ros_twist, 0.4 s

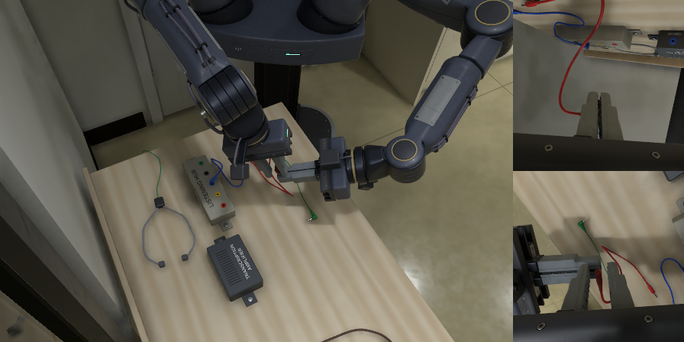R 589 61 944, -10 34 -94, 6 -94 -34, 20. L 583 78 921, 6 -95 -31, 99 9 -9, 2. Camera 1097 97 1667, -57 -8 -82, -14 99 0

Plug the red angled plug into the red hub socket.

right_twist: {linear: {x: -0.001, y: -0.003, z: 0.000}, angular: {x: 0.00, y: 0.00, z: 0.00}}
right_gripper: {position: 0.020}
left_twist: {linear: {x: -0.001, y: -0.004, z: -0.002}, angular: {x: 0.00, y: 0.00, z: 0.00}}
left_gripper: {position: 0.000}
